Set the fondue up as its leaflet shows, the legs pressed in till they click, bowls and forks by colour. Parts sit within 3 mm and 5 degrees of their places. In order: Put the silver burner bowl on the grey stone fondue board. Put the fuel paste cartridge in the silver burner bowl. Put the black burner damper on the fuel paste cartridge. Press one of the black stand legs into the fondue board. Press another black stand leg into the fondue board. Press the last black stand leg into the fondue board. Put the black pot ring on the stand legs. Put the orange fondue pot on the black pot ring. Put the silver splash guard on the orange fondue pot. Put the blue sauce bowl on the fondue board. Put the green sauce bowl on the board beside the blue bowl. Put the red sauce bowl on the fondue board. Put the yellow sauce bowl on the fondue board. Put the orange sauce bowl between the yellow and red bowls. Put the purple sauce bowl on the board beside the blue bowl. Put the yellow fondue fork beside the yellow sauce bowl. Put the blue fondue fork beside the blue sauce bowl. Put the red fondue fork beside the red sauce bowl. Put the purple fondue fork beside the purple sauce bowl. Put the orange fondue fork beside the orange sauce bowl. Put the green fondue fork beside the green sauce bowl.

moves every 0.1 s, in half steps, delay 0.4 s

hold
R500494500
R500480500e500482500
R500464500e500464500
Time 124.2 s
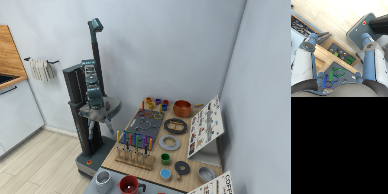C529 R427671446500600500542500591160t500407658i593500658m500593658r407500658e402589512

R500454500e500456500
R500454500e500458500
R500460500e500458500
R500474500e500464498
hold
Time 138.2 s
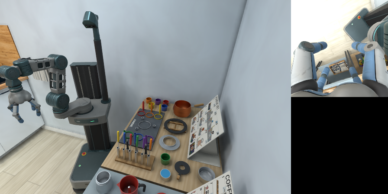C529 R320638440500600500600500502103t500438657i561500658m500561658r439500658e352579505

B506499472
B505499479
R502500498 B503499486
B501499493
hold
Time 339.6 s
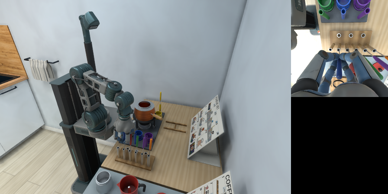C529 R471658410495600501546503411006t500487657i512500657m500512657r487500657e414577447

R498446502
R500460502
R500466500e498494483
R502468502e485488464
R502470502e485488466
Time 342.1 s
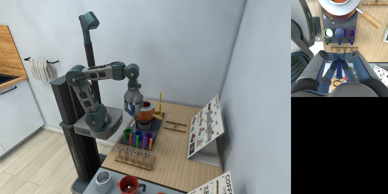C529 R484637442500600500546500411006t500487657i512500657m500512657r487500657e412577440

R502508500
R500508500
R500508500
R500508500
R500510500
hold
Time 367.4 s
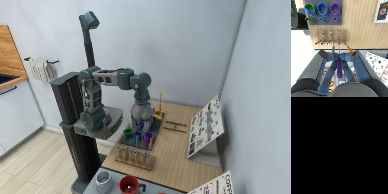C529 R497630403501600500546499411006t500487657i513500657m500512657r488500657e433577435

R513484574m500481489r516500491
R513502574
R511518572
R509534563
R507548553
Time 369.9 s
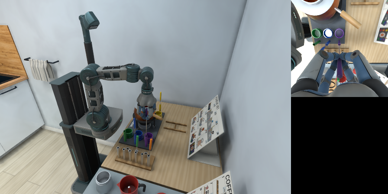C529 R502640437500600500546500411007t500486657i513500657m500512657r487500657e430576441

R500518500
R500538500
R500552500
R500558500t500510495i487501493m500483490r512501494
R500560502t500511494i486501492m500481489r513501493
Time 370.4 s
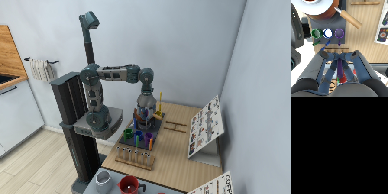C529 R502642437500600500546500411007t500486657i513500657m500512657r487500657e430576441

R500554502t500512494i484501491m500480488r515501492
R500542500i484501491r515501492
R498530500i484501491r515501492
R498516500i484501491r515501492
hold
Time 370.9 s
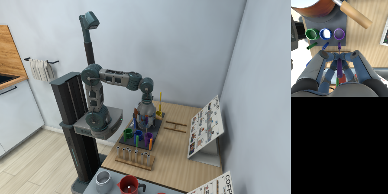C529 R502657437500600500546500411006t500487657i513500657m500512657r487500657e433576441

hold
Rt500509495i488501494m500484491r511501494
Rt500503498i496500498m500495497r504500498
Rt500499500i501500500m500501500r499500500
R502500500t500497500i503500500m500503500r497500500
Rt500495500i505500500m500505500r495500500
Rt500493500i507500500m500509500r492500500
Rt500495500m500507500r494500500
Ri503500500
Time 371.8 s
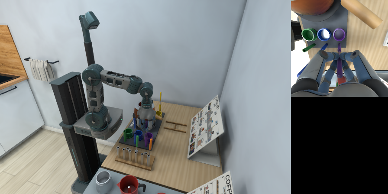C529 R502661437500600500546500411009t500485657i515500658m500513658r486500657e433576441

Rm500501500
hold
hold
R500478500
R500454500
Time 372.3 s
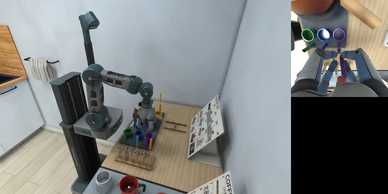C529 R502661437500600500546500411024t500478657i521500658m500522658r479500657e433576441

R500432500
R500418500
R502408502
R503404505
R506408501
R508414493
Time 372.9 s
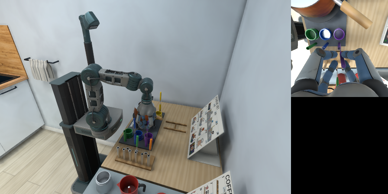C529 R502650437500600500546500411024t500478657i521500658m500521658r479500657e430576441

R508426483
R508440471
R510454455
R511466439
R513482429
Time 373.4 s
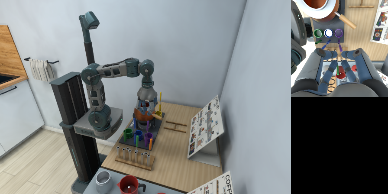C529 R504626436501600500546500411024t500478657i521500658m500521658r479500657e434576443

R513500423
R514518417
R512530417
R510542424
R508550436
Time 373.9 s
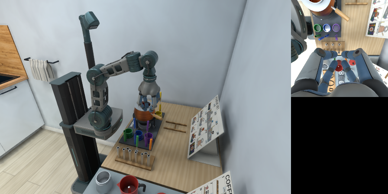C529 R506616422500600500546500411024t500478657i521500658m500521658r479500657e442577439

R504562452
R503568468
R499560484
R499548494
R498528498
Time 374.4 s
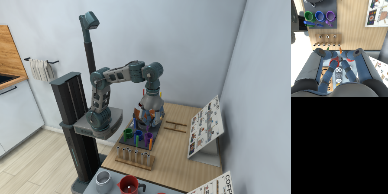C529 R509627402500600500546500411024t500478657i521500658m500521658r479500657e446579433

hold
hold
hold
R500520500
R498540498
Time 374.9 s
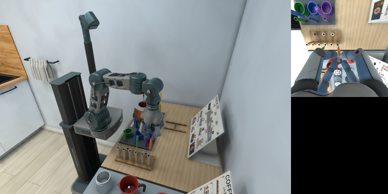C529 R509639399500600500546500411024t500478657i521500658m500521658r479500657e445579432

R497554497
R496560499e496506489
R496562501501500504500
R496558501502500509500
R500550502502500509500
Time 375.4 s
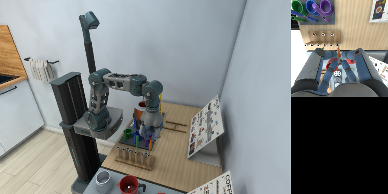C529 R509645398500600500546500411024t500478657i521500658m500521658r479500657e445579431

R500538502503500507500
R498520500
hold
hold
Rt500504501i495500500m500495500r504500501
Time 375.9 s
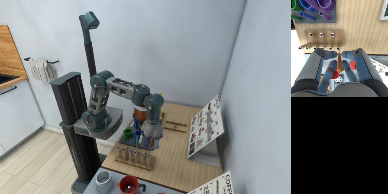C529 R508660399494600501546504411024t500478657i521500658m500521658r479500657e449581429

hold
Rt500505500i495500500m500495500r504500500
Rt500506500i495500500m500494500r506500500
Rt500506500i495500500m500495500r506500500
Rt500506500i495500500m500494500r505500500
Rt500502499i499500499m500498499r501500499
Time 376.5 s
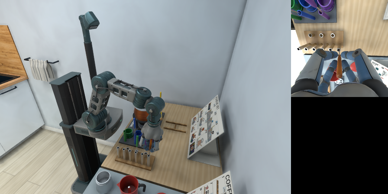C529 R508661399493600502546505411017t500482658i518500658m500518658r482500658e449581429

Rt500506496i492500495m500492495r508500495
Rt500510494i485500492m500485491r515500492
Rt500513492i481500489m500481488r519500489
Rt500512493i482500490m500481489r518500490
Rr517500490
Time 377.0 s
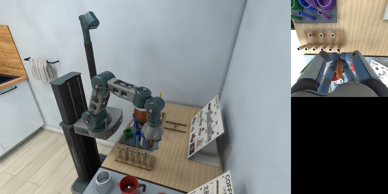C529 R508661399493600502546505411008t500487658i514500658m500514658r486500658e449581429

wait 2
R496476501499500496500
R493452503497500493500
R491434502498500491500
R493426503498500491500
R493424503
R493426505
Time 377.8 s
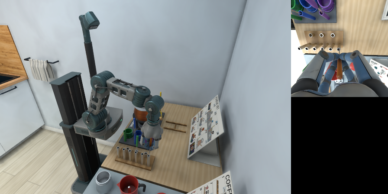C529 R507656399496600501546503411006t500488657i513500657m500513657r487500657e446580430

R499440504
R502454502
R502462500e515494516
R501464504e520490529
R505458513e521494527
